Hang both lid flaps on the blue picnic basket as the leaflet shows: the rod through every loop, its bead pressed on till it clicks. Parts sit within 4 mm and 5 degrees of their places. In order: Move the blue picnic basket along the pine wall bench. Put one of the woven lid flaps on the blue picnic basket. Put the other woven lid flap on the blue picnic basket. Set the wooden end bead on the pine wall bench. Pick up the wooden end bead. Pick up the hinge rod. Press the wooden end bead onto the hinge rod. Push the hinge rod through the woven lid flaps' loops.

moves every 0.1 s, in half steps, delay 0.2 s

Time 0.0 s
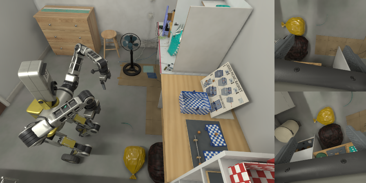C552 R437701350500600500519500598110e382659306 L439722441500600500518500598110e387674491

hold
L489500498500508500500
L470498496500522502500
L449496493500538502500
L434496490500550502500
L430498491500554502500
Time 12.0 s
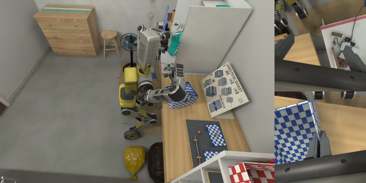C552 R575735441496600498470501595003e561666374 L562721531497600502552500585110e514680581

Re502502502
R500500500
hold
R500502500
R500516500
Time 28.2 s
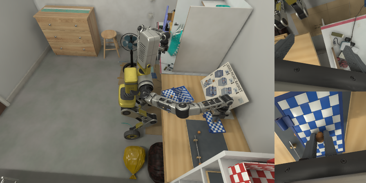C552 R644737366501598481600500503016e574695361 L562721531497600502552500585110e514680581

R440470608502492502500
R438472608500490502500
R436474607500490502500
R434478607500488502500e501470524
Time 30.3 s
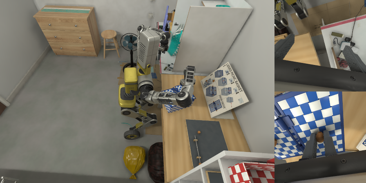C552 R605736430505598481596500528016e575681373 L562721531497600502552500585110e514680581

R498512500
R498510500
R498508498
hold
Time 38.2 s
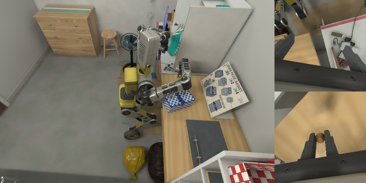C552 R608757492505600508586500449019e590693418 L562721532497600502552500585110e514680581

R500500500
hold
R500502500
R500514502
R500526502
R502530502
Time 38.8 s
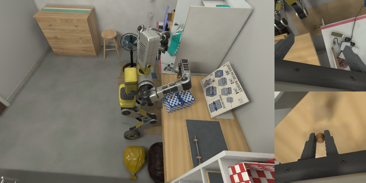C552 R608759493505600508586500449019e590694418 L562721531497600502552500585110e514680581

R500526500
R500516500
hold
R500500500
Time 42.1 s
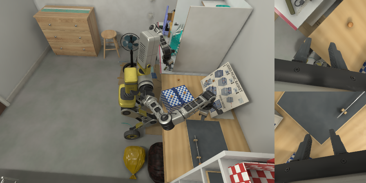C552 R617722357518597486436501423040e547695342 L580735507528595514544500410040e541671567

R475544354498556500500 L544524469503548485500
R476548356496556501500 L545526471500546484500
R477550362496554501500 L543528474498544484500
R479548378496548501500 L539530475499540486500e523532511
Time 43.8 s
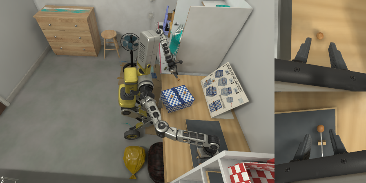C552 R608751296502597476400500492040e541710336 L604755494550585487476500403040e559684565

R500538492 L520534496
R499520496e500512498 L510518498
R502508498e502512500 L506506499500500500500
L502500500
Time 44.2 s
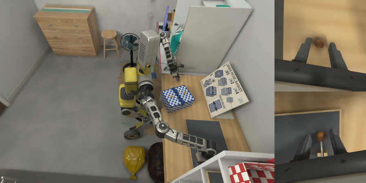C552 R608761294502597477400500491040e541712336 L609764492551585487475500403040e564688563

hold
hold
R500500502500500500460 L498500500500500500460
hold
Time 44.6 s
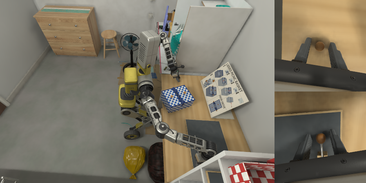C552 R608762294502597477400500492040e542713336 L610765492551585487475500403040e564689563

hold
hold
hold
hold
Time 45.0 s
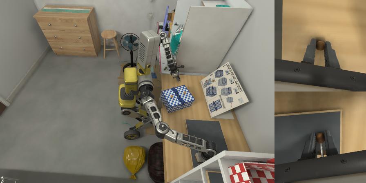C552 R608762294502597477400500492019e542713336 L610765492551585487475500403020e564689563

R500472502 L498474500500498502500
R502444508 L492446500499494506500
R504420526500496500500 L471422500500482516500e473458498
R507414541498492500500 L449416499496468530500
R511430557496490501500 L428430498493458541500
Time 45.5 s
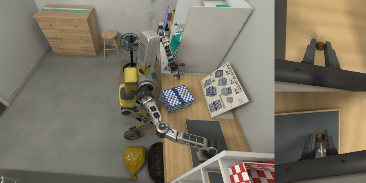C552 R609754296502597477400500491019e542712336 L608757492548587489479499402020e562685563

R513454567498488500500 L417454494488452548500
R514472571498486500500 L416472490480448550500
R514480571498486500500 L419478487476446548500
R514486573500486500500 L431480483471446545500
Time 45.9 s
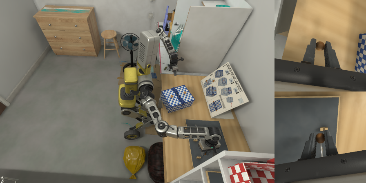C552 R611740308504597475402500483019e542709336 L592744491523597493513490401020e556677562

R512490573500486502500 L443478476467448542500
R510492574500484502500 L462476468463448537500e487528534
R510492574502484502500 L481472461460448532500
R508494574504484501500e507486505 L506468454455448527500
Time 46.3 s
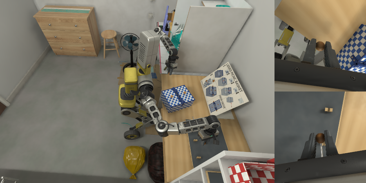C552 R614737324506596474404499472019e542709336 L578739487498597474554480419020e552678566

R506496572502482502500 L527464447452448523500
R503502569502484502500 L541462444451448517500
R500512562502488502500 L548460442451448511500
R497518552502490502500 L548460448454450504500
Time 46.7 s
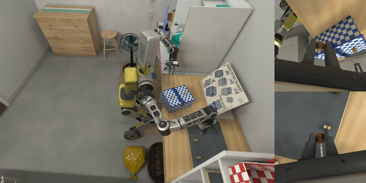C552 R615736340509597477408499460019e544706337 L581731476497581442585471455020e550684572

R497522540502494502500 L543464455457456499500
R496520528 L535470465465466498500
R496516517502498500500 L525480476477476497500
R498508509 L511490487489488496500
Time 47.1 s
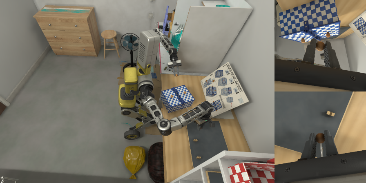C552 R615740350509597478411498455019e545706338 L591723466519558421594467498020e549685573

L503496495496496499500
R500500500
hold
hold
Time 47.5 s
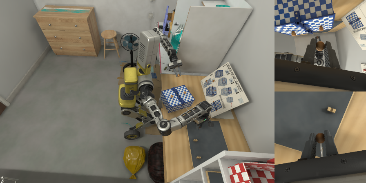C552 R614742352510597479411499454019e545707337 L593721463526551418594466508020e548682572

R498500502500502500500
R499500506
R498500509
R496500511
R496500511
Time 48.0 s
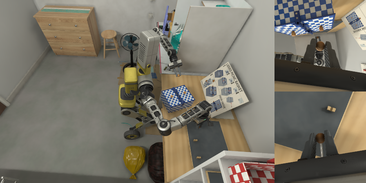C552 R614742353509597479411499455019e545707337 L593721463526551418594466508020e548682572

R496500511
R496500511
R496498511
R496498511
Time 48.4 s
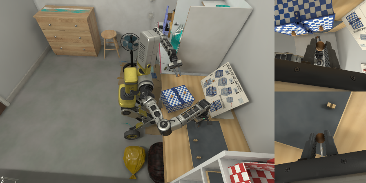C552 R613742355509597479411499455019e545707338 L593721463526551418594466508020e548682572

R496500511
R497500513
R495500513
R496500509
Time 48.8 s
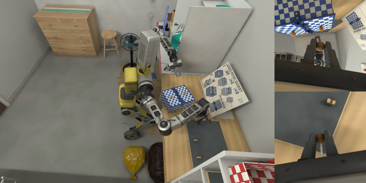C552 R613742358509597479411499455019e545707338 L593721463526551418594466508020e548682572

hold
hold
R494500518 L494506499502498510500
R488500536 L487510499502494520500
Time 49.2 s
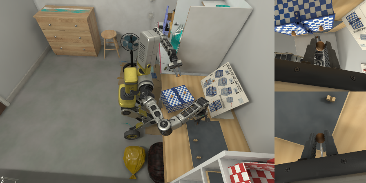C552 R612742359509597479411499455019e546707338 L593721463526551418594466508020e548682572

R485500542e505486505 L483510498501494524500
R485500542 L483512496499494525500
R485500544 L485512495497494525500
R485500544 L483512498497494525500
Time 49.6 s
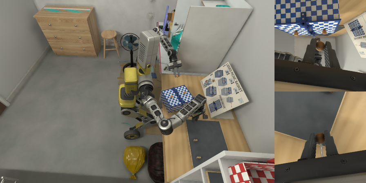C552 R610742366509597479411499455019e546705338 L590723463521556420597479511020e548681571

R485500544 L483512498498492527500
R485500542 L481514498496492528500
R485500542 L477518499494492530500
R485500544 L475520499493490530500e507524511
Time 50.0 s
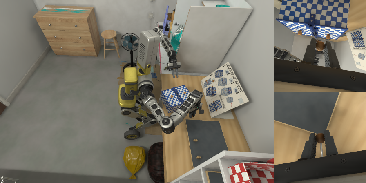C552 R606742376510597479411499455019e549703340 L587726462514558420599499517020e549681571

R485500544 L474524502491488533500
R485500544 L474528502489486533500
R485500544 L475530497487488532500
R485500542 L480530492488488527500
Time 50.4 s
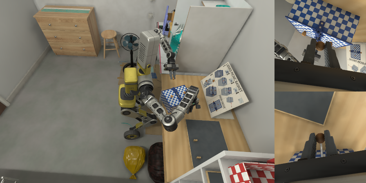C552 R603742386510597479411499455019e552701342 L581731462507555417594524524020e550685573

R485500542e516476517 L488530484488490521500
R485500542 L494530475491494516500
R488500540 L504528470494496510500
R491500533 L507524470497498505500
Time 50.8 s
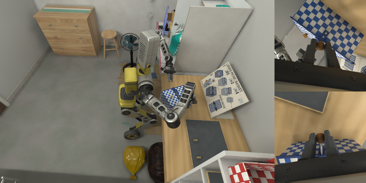C552 R600742395509597479411499455019e556697345 L578737459505548413586543528020e553690574

R492500518 L504514481
R497500507
L500500500
hold
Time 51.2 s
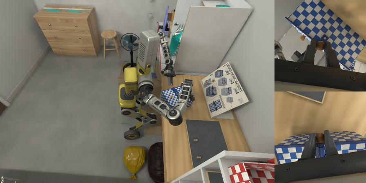C552 R598742401509597479411499455019e559694349 L579741454504547412584547529020e560691569

hold
L501498496500498500500
L504498491
L504500489
L504500489
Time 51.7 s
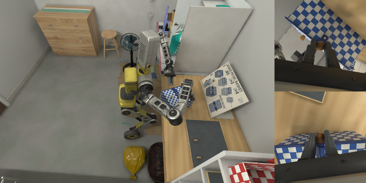C552 R598742401509597479411499455019e559694349 L579741454505547412584547529020e560690568

L504500491
L504500491
L504500489
L504500489
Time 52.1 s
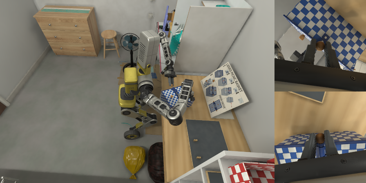C552 R598742401509597479411499455019e559694349 L580741452505547412583547529020e562689566

L504500491
hold
hold
hold
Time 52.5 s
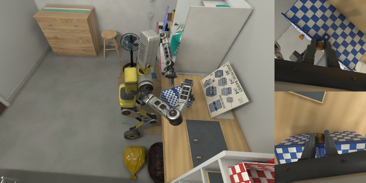C552 R598742401509597479411499455019e559694349 L581741450505547412583547529020e564688563

L501500496
L502500491
R498500502 L504500491
R497500507 L504500491
R498500509 L502498491
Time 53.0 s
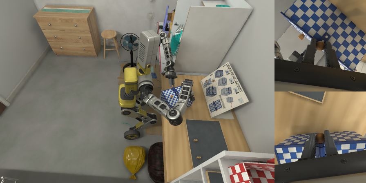C552 R598742401509597479411499455019e559694349 L581741449505547412583547529020e564688562

R496500511502500502500 L504498489498498498500
R495500513
L506500488498500498500
L506498488
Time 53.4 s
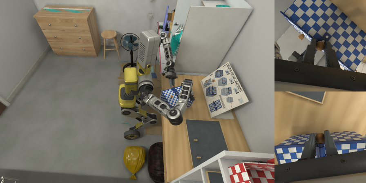C552 R598742401509597478410499456019e560693349 L581741448505547412583547530020e565688562

R496500511
hold
hold
R499500504 L503498495
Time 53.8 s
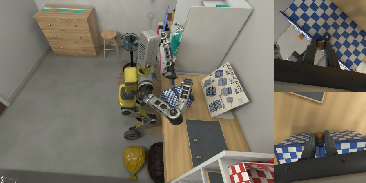C552 R598742401509597478410498456019e560693349 L581741447504547412583547529020e565688561

R500500500 L500498500
R501498496 L499500504
R503500493 L498502509
R502500491
hold
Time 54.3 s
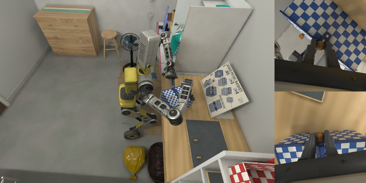C552 R598742401509598480411499455019e560694349 L581741448505546411584546529020e565688562

hold
L496500509
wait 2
R500500500500500500500 L500500500500500500500
hold
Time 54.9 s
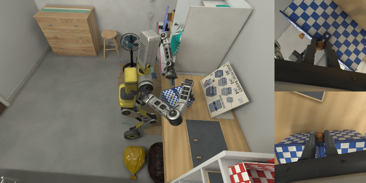C552 R598742401509598481411499455019e559694348 L581741448506546411584546529020e565689562

hold
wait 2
R500500500500500500515 L500500500500500500514
hold
hold
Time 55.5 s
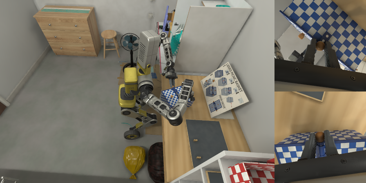C552 R598742401509598481411499455019e559694348 L581741448505546411584546529020e565688562

hold
R500494500 L500496508
R498472500496500499500 L496486530
R497450505 L493476553
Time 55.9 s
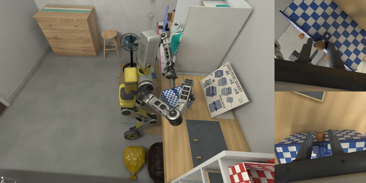C552 R598742401509598481411499455034e559694348 L581741448505546411584546529034e565688562

R494432512 L492466565e440530569
R493432516e494456520 L496460564502500502500
R496446517e492454520 L499454549
R500468516e498470517 L499450531
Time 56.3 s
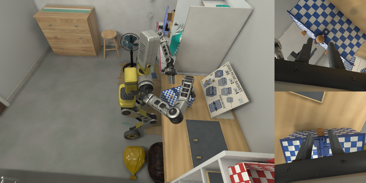C552 R597732402509597479411499455034e560690351 L580736457506546411584546529034e556692573

R503490512 L499454513
R504500509 L498462502
L500480498
hold
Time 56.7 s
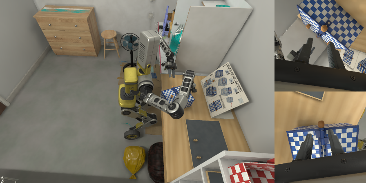C552 R597724406509597479411498455034e559683354 L580726465505547412583547530034e547693579

hold
hold
L500500500
hold
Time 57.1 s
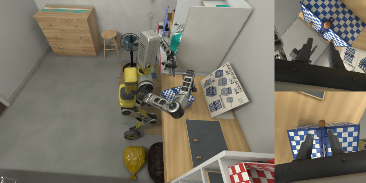C552 R597724406509597479411499455034e559683355 L580724465505547412583547530034e547692579

hold
hold
hold
hold
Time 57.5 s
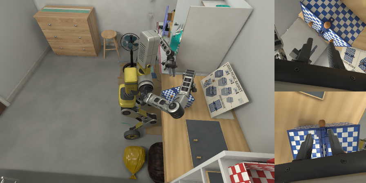C552 R597724406509597479411499455034e559683355 L580724465505547412583547530034e547692579

hold
hold
hold
hold
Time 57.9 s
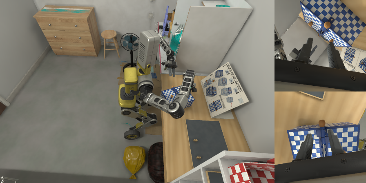C552 R597724406509597479411499455034e559683355 L580724465505547412583547530034e547692579

done
